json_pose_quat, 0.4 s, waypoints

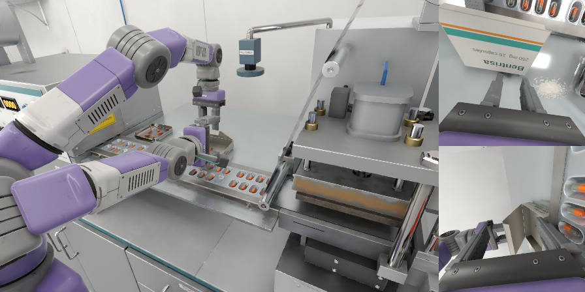R 154 621 80, -9 97 -23, 3 -23 -97, 94. L 74 721 53, 0 -14 -99, -100 0 0, 36. Camera 506 85 405, -46 74 -49, 87 49 -7
{"right": {"position": [0.154, 0.621, 0.080], "rotation": [0.620, -0.783, -0.038, 0.026], "gripper": 0.094}, "left": {"position": [0.074, 0.721, 0.053], "rotation": [0.051, 0.706, -0.704, 0.051], "gripper": 0.036}}

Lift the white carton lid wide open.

{"right": {"position": [0.154, 0.621, 0.079]}, "left": {"position": [0.043, 0.692, 0.108], "rotation": [-0.017, 0.682, -0.732, -0.011], "gripper": 0.077}}
